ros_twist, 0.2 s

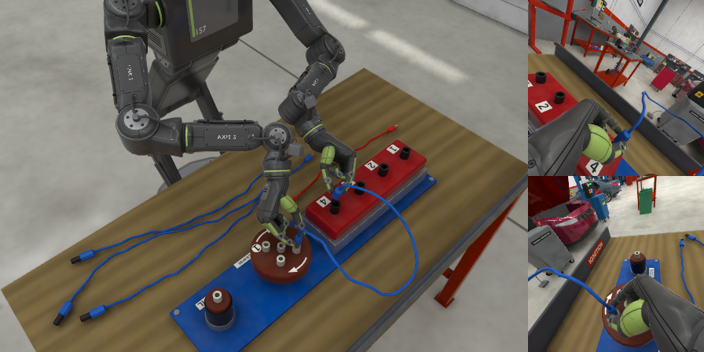R 661 -228 144, 73 14 -67, 1 -98 -19, 3, tips 15 34 124, 18 59 126, 7 45 63, -10 43 56, -22 42 51. L 645 -75 177, 65 -63 -44, -66 -75 9, 7, tips 15 -28 124, 16 -56 126, 7 -44 69, -10 -41 61, -22 -40 55. Base. Camera 1037 -662 1004, -49 44 -76, 67 75 0

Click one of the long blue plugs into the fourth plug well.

right_twist: {linear: {x: 0.004, y: 0.000, z: -0.029}, angular: {x: 0.00, y: 0.00, z: 0.00}}
right_gripper: {position: 0.000}
right_thumb: {thumb_x: 0.000, thumb_y: 0.011, thumb_z: -0.005}
right_index: {index_x: 0.000, index_y: -0.011, index_z: -0.005}
right_middle: {middle_x: 0.000, middle_y: 0.000, middle_z: 0.000}
right_ring: {ring_x: 0.000, ring_y: 0.000, ring_z: 0.000}
right_little: {little_x: 0.000, little_y: 0.000, little_z: 0.000}
left_twist: {linear: {x: 0.000, y: 0.000, z: 0.000}, angular: {x: 0.00, y: 0.00, z: 0.00}}
left_gripper: {position: 0.000}
left_thumb: {thumb_x: 0.000, thumb_y: 0.000, thumb_z: 0.000}
left_index: {index_x: 0.000, index_y: 0.000, index_z: 0.000}
left_middle: {middle_x: 0.000, middle_y: 0.000, middle_z: 0.000}
left_ring: {ring_x: 0.000, ring_y: 0.000, ring_z: 0.000}
left_little: {little_x: 0.000, little_y: 0.000, little_z: 0.000}
cmd_vel: {linear: {x: 0.000, y: 0.000}, angular: {z: 0.00}}
